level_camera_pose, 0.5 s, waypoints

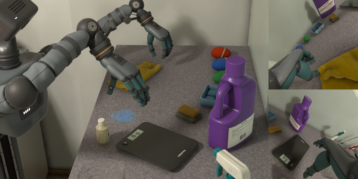R -49 665 1115, 0 100 0, 90 0 -44, 96, tips 15 -12 123, 21 106 124, 4 106 125, -13 107 122, -28 104 102. L 64 811 1675, 1 100 -1, -85 2 53, 28, tips 15 -25 124, 21 -69 125, 4 -68 125, -12 -69 122, -27 -71 109. Camera 879, -2 50 86, 100 5 0
R488666529500600500590500456096t500500500i500500500m500500500r500500500l500500500 L516703669501600499415502553028t500500500i500500500m500500500r500500500l500500500

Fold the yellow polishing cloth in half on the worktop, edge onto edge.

L506709669506600495424508564030m500500499l500499500
